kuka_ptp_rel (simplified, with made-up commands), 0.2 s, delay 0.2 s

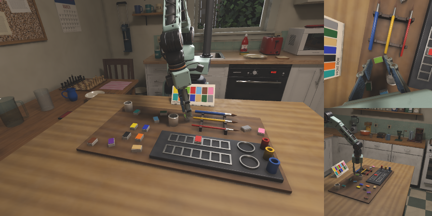R joints 0 44 10 90 5 51 66, 548 117 55, -10 18 -98, 88 47 0, 42. Torso joints 435. Base. Camera 1168 230 383, -84 -30 -45, -32 95 -4

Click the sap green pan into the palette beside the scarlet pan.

PTP_REL {A1 -0.05, A2 0.19, A3 -0.03, A4 -0.05, A5 0.00, A6 -0.15, A7 0.00}
